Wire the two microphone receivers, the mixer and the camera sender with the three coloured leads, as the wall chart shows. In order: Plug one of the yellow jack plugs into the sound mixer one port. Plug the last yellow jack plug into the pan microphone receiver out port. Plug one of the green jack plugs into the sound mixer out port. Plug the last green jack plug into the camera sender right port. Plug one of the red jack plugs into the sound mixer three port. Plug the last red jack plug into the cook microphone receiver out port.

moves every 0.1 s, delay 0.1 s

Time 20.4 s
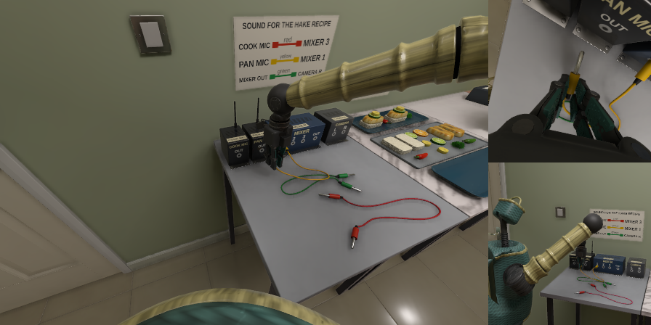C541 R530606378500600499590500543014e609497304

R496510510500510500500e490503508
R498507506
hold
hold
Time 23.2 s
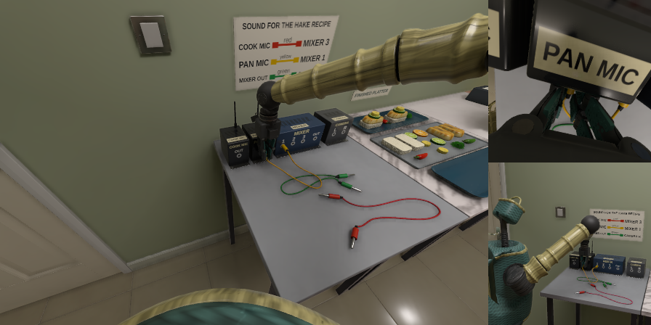C541 R525608394501600498594500534014e599503314

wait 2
R498500502
R498500504
R497500505
R497499507
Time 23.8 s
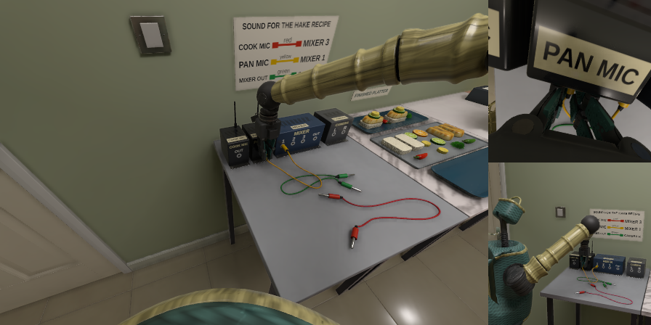C541 R524608395501600498594500534014e598504314

R496499509
R496499510
R496499511
hold
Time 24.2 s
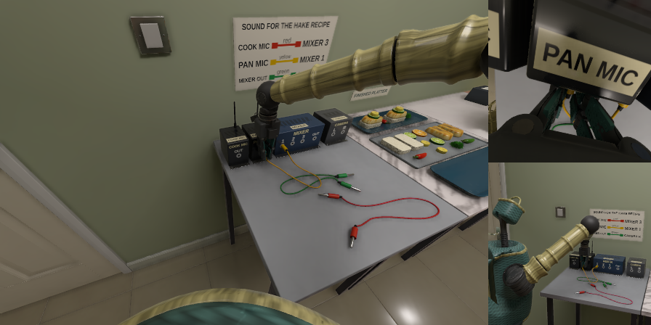C540 R524608395501600497594500534014e597504315

R496499510
hold
hold
R498499503
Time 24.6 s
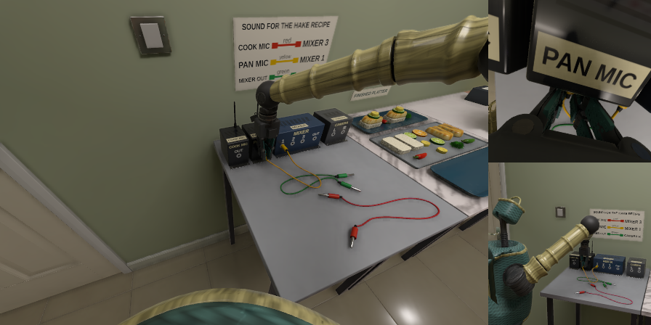C540 R524608395501600497594500534014e597504316

R500499498e507498495
R500499497
R500499498
hold
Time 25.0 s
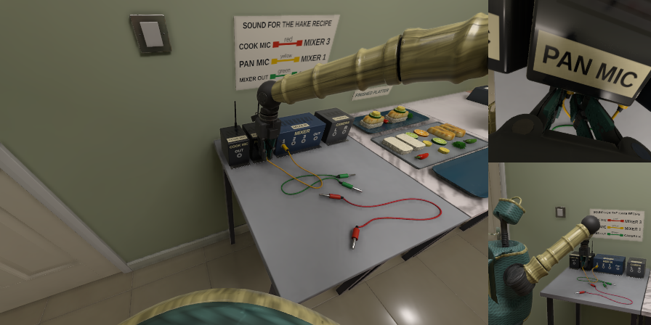C541 R525608394501600498594500534014e599503313

R500499498
R500499499500500500500
hold
hold
R500499499
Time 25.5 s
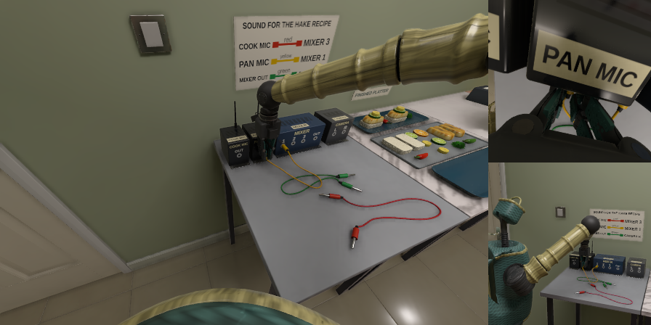C541 R524608394501600498594500534014e599503314

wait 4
R500500499500500500515
hold
hold
R500499500
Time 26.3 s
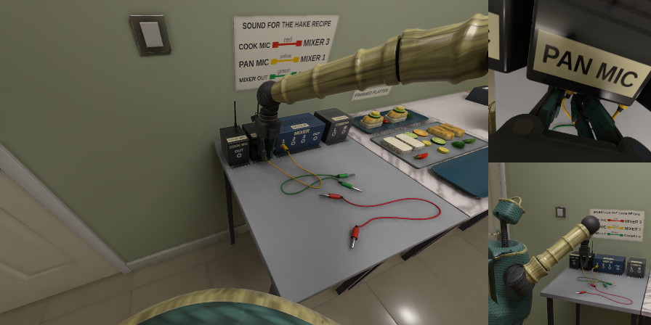C541 R524608394501600498594500534030e599503314

hold
R502495495
R504488488
R512482480501508500500
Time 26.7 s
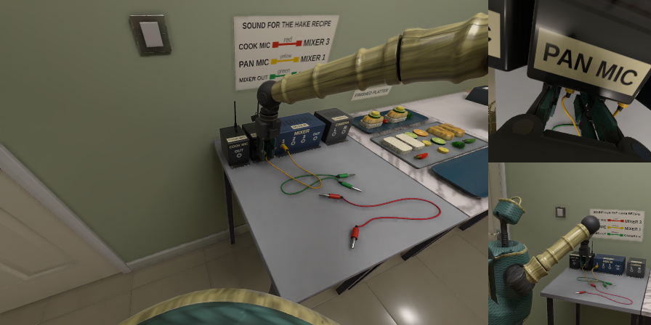C541 R525607393501600498594500534029e600501311

R523481475501521500500e517475472
R532486476500531500500e518475469
R537494480500536500500e515477471
R538500485500538500500e511480474
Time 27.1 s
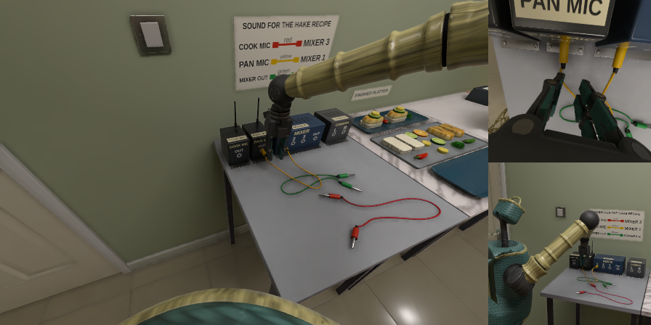C541 R536600383501600500600499501029e607490299

R537502487499539500500e507481477
R536503488499539500500e503482479
R535503488500538499500e500482479
R535503489500538499500e499483480
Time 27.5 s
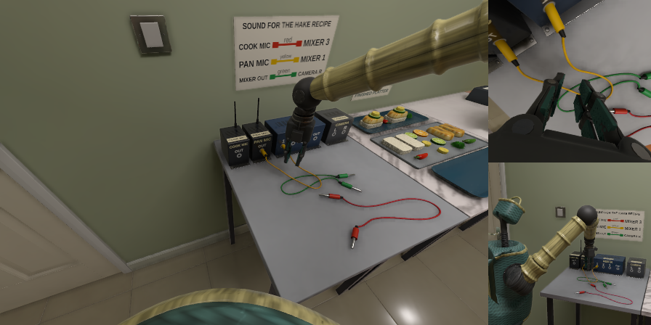C541 R552602377500600499584500445029e609483289

R534503489500538499500e497484481
R534503489500538499500e495484482
R534503488500538499500e493484483
R536502488500538499500e492484484
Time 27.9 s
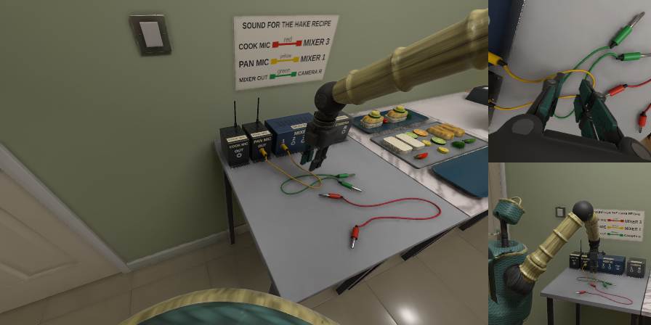C541 R567603372500600500540500408029e608476281

R537503488500538499500e491486486
R538504488500538500500e492488487
R539504487500537500500e492489488
R535503488500530499500e494491490
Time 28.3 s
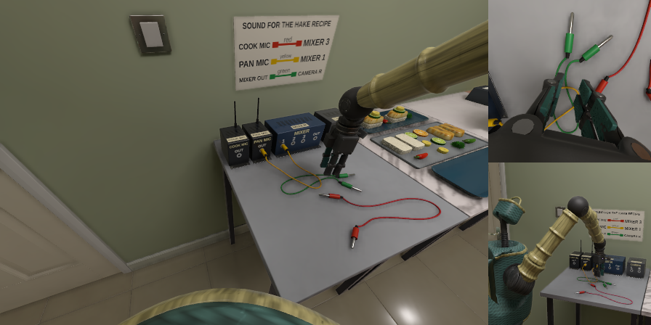C541 R584604367500600500483500401029e605470275

R527502491499522499500e496494494
R516501495499513499500e497497497
R506500498e498498499
Re498499500
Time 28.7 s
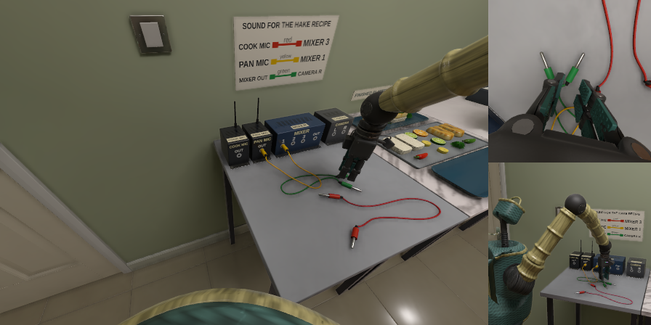C541 R594605363500600499456499410029e604469273

hold
R499500500500500500497
R500506500
R500515500
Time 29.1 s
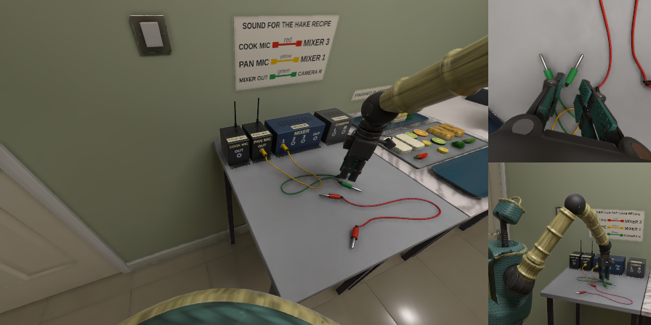C541 R594606363500600499456500410026e604469274

R499522501500501500500
R499523501
R499519500
R500514499e503506507
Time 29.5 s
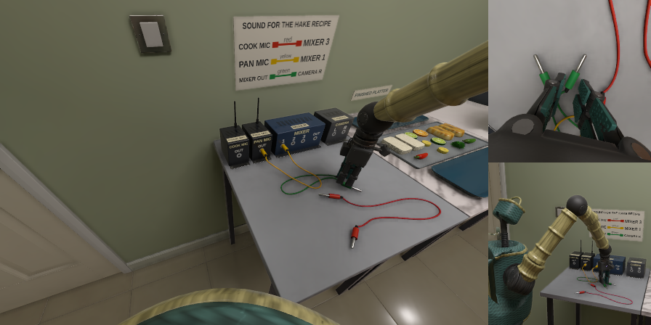C541 R594615363500600499455499411026e603472279

R500508499
R500504500
hold
R499502499
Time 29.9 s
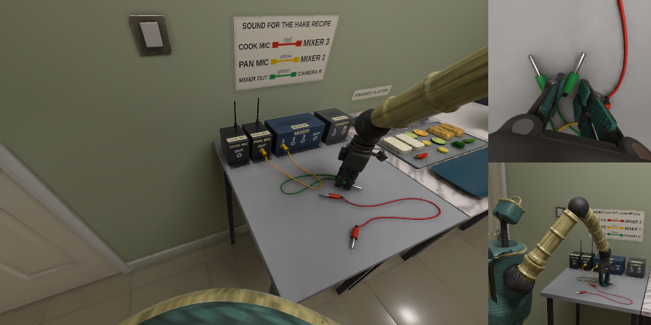C541 R594617364500600500455500411026e604473280

R499502499500500500474
hold
hold
hold
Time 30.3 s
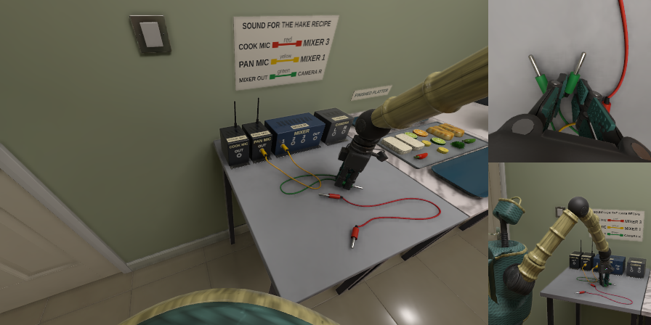C541 R594617363500600500455500411015e604473280

R499502499499500500500
hold
hold
R499492501
R499482504499497500500
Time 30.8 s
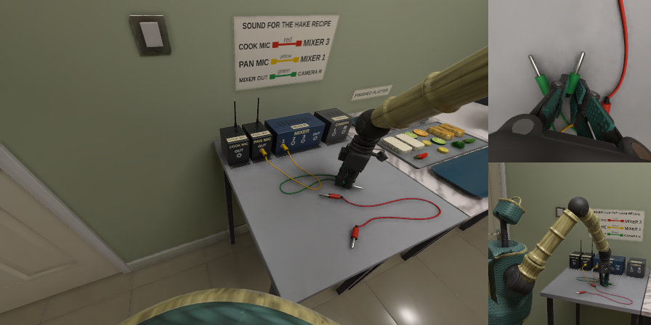C541 R594616363500600500455500411014e604473279

R499474508500483500500
R500473510500469501500e530506485
R501477514500463502500e538514490
R502483518500462502500e536519497
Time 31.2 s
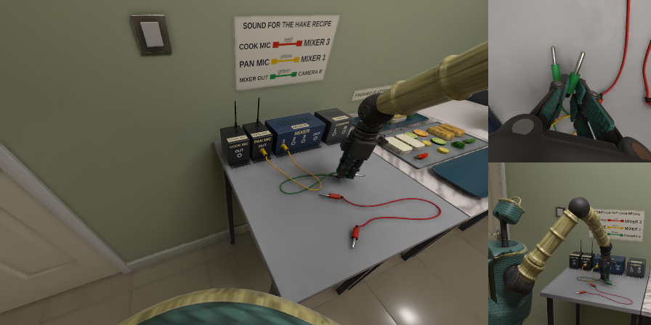C541 R594605368499600499492499400014e614475275

R500488521500462502500
R499491522500462502500
R499495521500462502500e523525512
R500498521499462502500e521527515
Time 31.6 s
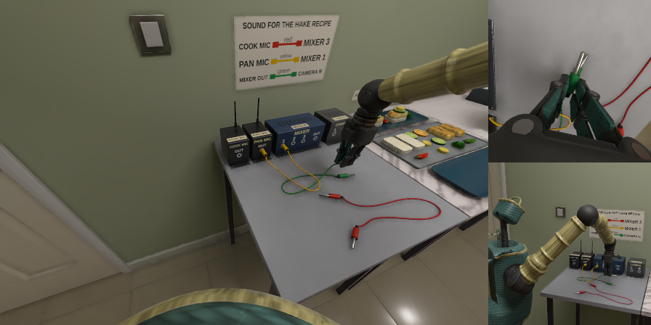C541 R594601377497600498548499412014e625485278

R501499522499462501500e517527516
R500500522499461501500
R499500522499461501500
R499501522499462501500e506523519
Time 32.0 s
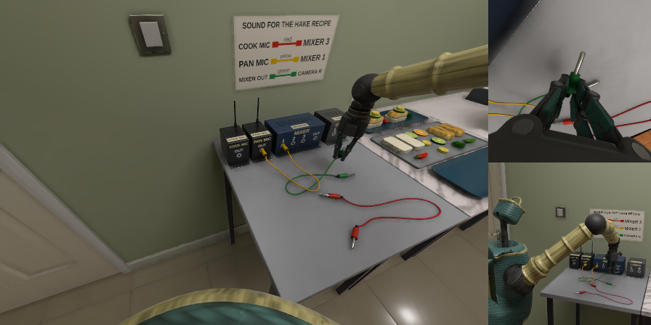C541 R594601387498600494588499453014e631496285

R499503523499462501500e504524520
R499505524499462500500e500523521
R497507525499462500500e496523524
R495509525499463500500e494522523
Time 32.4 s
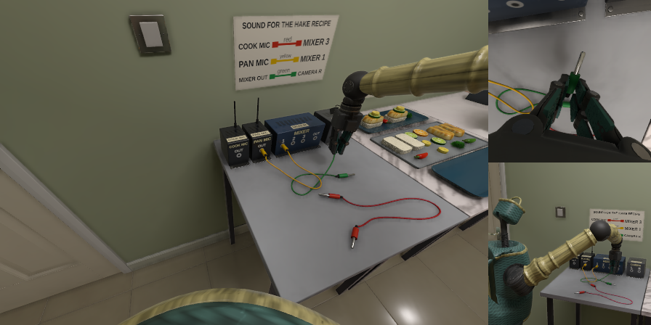C541 R594603397501600491600500509014e631506295

R495512521500474500500e493518520
R495513516500486500500e493513516
R496507508e496507509
R498502503
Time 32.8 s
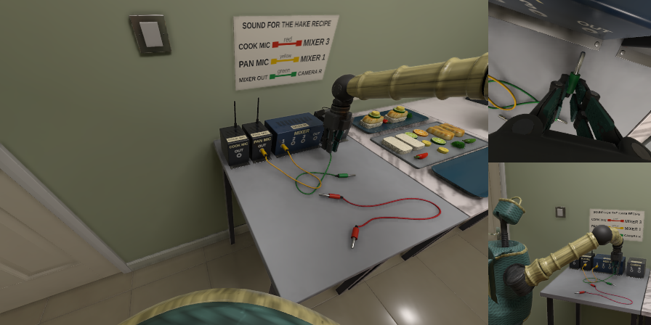C541 R592608404503599490594500534014e628513302

hold
hold
R500500501500499500500
R499500503
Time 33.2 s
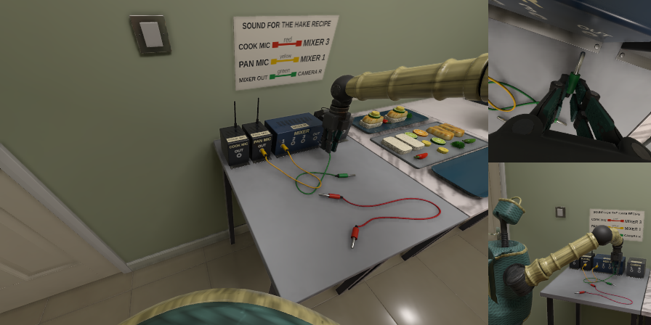C541 R592608405503600491594500534014e628513302

R498499504501500500500
R497499505
R497499505
R498500505
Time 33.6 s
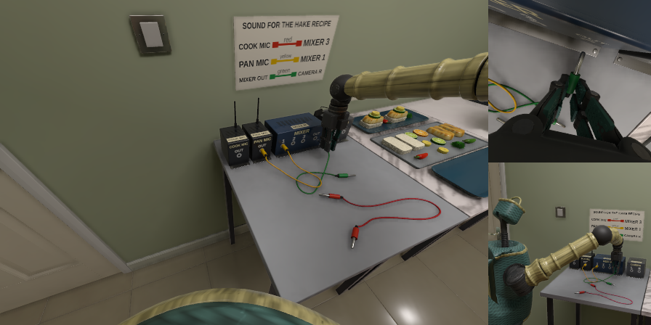C541 R591608407503600491594500535014e627513304

R498500506
R498500505
R498500505
R498499505
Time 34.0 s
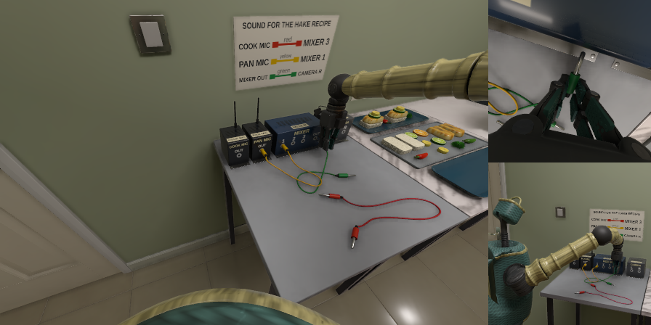C541 R590608409503600491594500534014e625514305

R497499505
R497500505
R497500505
R498500505
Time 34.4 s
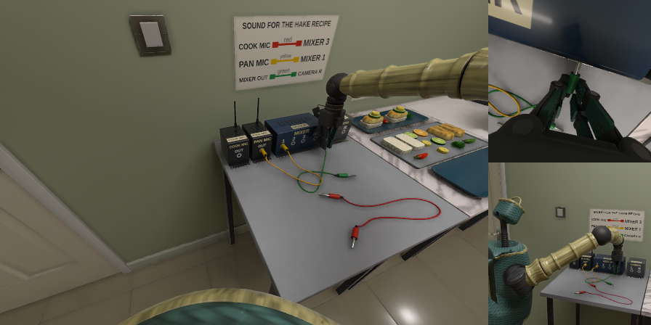C541 R589608411503600491594500535014e624515307

R498500505
R498500506
R498500506
R497500507
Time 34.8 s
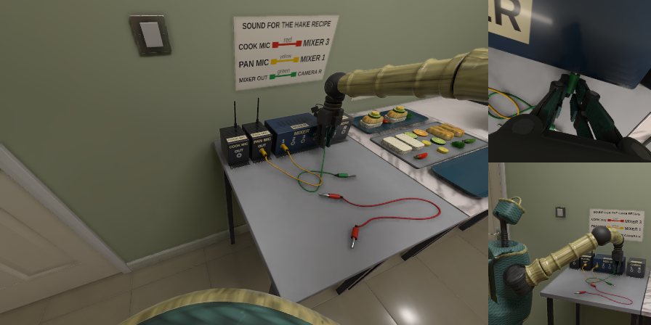C541 R589608413503600491594500535014e622516309

R497500508
R497500508
R497500508
R497500509
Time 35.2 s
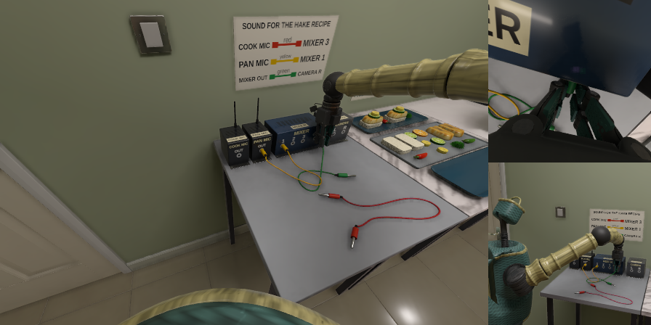C540 R588607415503599490594500535014e620516311

R496501511
R495501512e497506506
R494501513
R494501513
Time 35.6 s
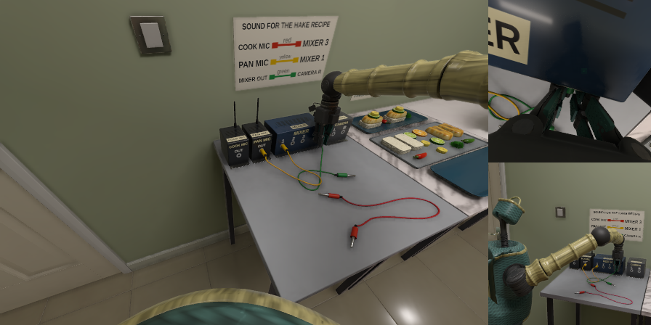C540 R587607417504599490594500535014e619518313

R494500513
R494500513
R496500511
R499501502500500499500
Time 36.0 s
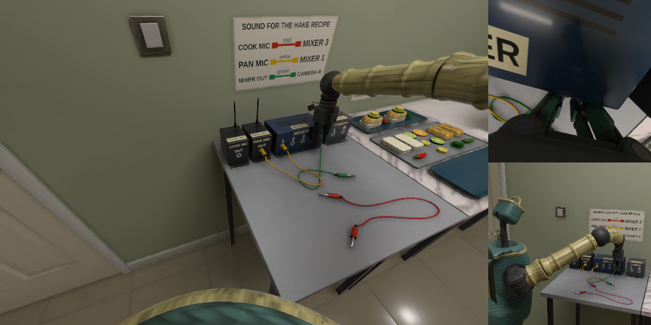C540 R587607419503599490594500534014e618519314

hold
R498501502500500500500
hold
R498501502
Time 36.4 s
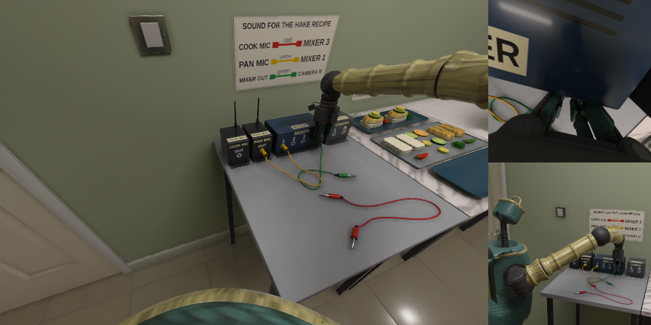C541 R587607418504599490594500534014e618518313

R499501502
R499501501501499500500
R500501500
R500500499
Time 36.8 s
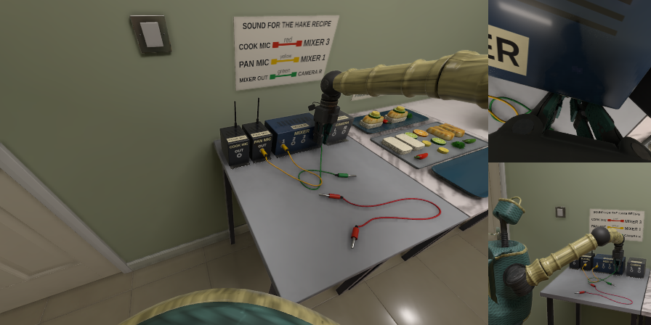C541 R587607418504600491594500534014e619518312

hold
hold
R500500499500500500520
hold
hold
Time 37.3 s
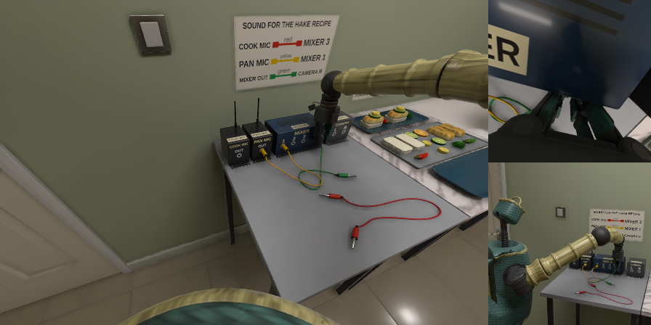C541 R587607418504600491594500534024e619517312

R499500500
R499497497
R502490491
R505484483501505500500
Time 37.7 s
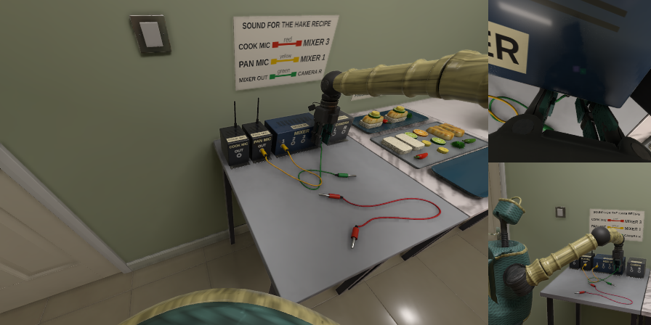C541 R587607416504600491594500534035e620516310

R507483477501517500500
R507486475501528501500e513480477
R505493476501534501500e512482477
R504498477501535500500e508481479
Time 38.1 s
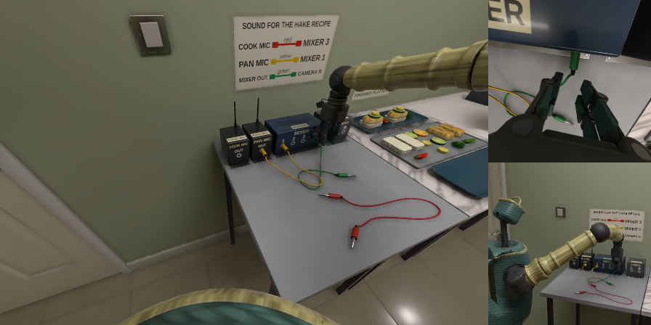C541 R590600407501600493600500505035e625507301

R503500478501535499500e505481481
R503501478501535499500
R503503479501534500500
R502503480501534500500
